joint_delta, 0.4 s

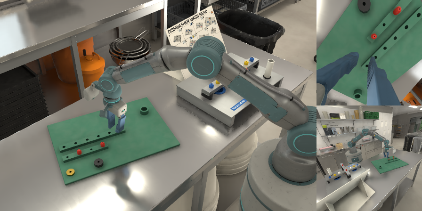R joints -46 55 67 -3 54 111, 536 513 96, 9 4 -100, 89 45 9, 29. Torso joints 278. Base. Camera -448 763 1041, 69 -32 -64, -42 -91 1

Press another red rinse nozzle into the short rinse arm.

R459564393491544616500 B500500500
